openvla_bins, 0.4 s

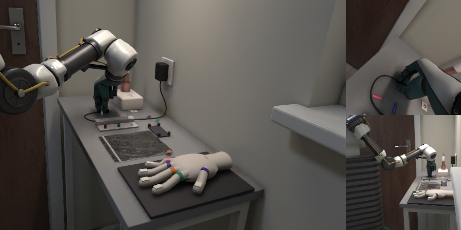R -229 -21 970, -11 92 38, -51 -38 77, 4, tips 16 38 123, 24 57 125, 6 58 124, -10 40 61, -21 40 55. Base. Camera 345, 9 -94 -34

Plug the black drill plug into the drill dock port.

129 124 127 128 128 128 0 128 128 128 128 128 128 128 128 128 128 129 126 128 128 127 128 128 128
